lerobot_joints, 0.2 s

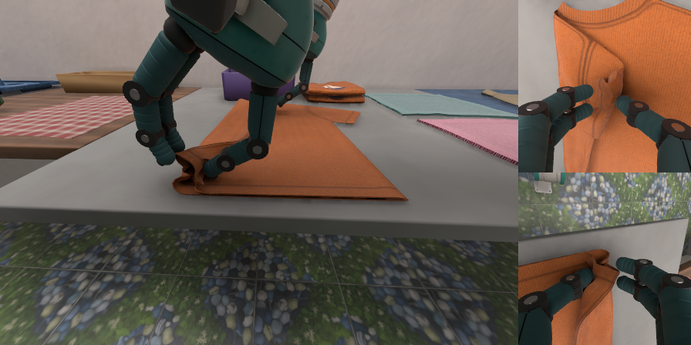R joints 108 39 -77 126 77 -60 15, 315 109 35, -7 48 -88, -12 87 48, 25, tips 0 -21 146, 12 20 147, -12 21 147. L joints 121 24 -90 54 -90 104 -27, 589 68 43, -6 43 -90, 13 -89 -43, 25, tips 0 22 146, 12 -20 147, -12 -20 147. Torso joints 376. Base. Head 11 34. Camera 181 17 116, 81 16 -56, 20 -98 0
{"right_j1.pos": 108.0, "right_j2.pos": 38.5, "right_j3.pos": -76.6, "right_j4.pos": 125.6, "right_j5.pos": 77.2, "right_j6.pos": -60.5, "right_j7.pos": 14.5, "right_grip.pos": 20, "right_thumb_x.pos": 0.0, "right_thumb_y.pos": -21.5, "right_thumb_z.pos": 145.6, "right_index_x.pos": 11.5, "right_index_y.pos": 20.3, "right_index_z.pos": 146.6, "right_middle_x.pos": -11.5, "right_middle_y.pos": 20.6, "right_middle_z.pos": 146.6, "left_j1.pos": 120.9, "left_j2.pos": 23.7, "left_j3.pos": -89.6, "left_j4.pos": 53.8, "left_j5.pos": -89.6, "left_j6.pos": 103.8, "left_j7.pos": -27.4, "left_grip.pos": 20, "left_thumb_x.pos": 0.0, "left_thumb_y.pos": 21.6, "left_thumb_z.pos": 145.7, "left_index_x.pos": 11.5, "left_index_y.pos": -20.3, "left_index_z.pos": 147.0, "left_middle_x.pos": -11.5, "left_middle_y.pos": -20.2, "left_middle_z.pos": 146.7, "t1.pos": 375.6, "forward.pos": 0.0, "left.pos": 0.0, "turn_left.pos": 0.0, "pan.pos": 11.5, "tilt.pos": 34.4}

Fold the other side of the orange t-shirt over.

{"right_j1.pos": 108.0, "right_j2.pos": 38.9, "right_j3.pos": -76.5, "right_j4.pos": 125.9, "right_j5.pos": 77.5, "right_j6.pos": -60.5, "right_j7.pos": 14.4, "right_grip.pos": 20, "right_thumb_x.pos": 0.0, "right_thumb_y.pos": -21.3, "right_thumb_z.pos": 145.7, "right_index_x.pos": 11.5, "right_index_y.pos": 20.5, "right_index_z.pos": 147.0, "right_middle_x.pos": -11.5, "right_middle_y.pos": 19.6, "right_middle_z.pos": 146.3, "left_j1.pos": 121.0, "left_j2.pos": 23.3, "left_j3.pos": -89.6, "left_j4.pos": 53.1, "left_j5.pos": -89.6, "left_j6.pos": 103.9, "left_j7.pos": -27.6, "left_grip.pos": 19, "left_thumb_x.pos": 0.0, "left_thumb_y.pos": 21.3, "left_thumb_z.pos": 145.9, "left_index_x.pos": 11.5, "left_index_y.pos": -20.0, "left_index_z.pos": 147.2, "left_middle_x.pos": -11.5, "left_middle_y.pos": -20.0, "left_middle_z.pos": 146.8, "t1.pos": 375.6, "forward.pos": -0.1, "left.pos": 0.1, "turn_left.pos": 0.0, "pan.pos": 11.3, "tilt.pos": 34.4}
